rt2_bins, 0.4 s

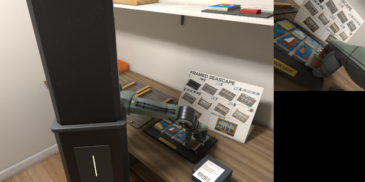R 23 -453 45, 0 0 -100, 63 -77 -1, 34, tips 19 19 149, 19 91 150, 8 54 76, -14 51 67. Base. Camera -776 -137 782, 88 -5 -47, -7 -100 -3

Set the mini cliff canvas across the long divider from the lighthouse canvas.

0 128 128 130 127 128 128 173 128 125 128 128 131 128 128 128 128 128 128 128 128 128 128
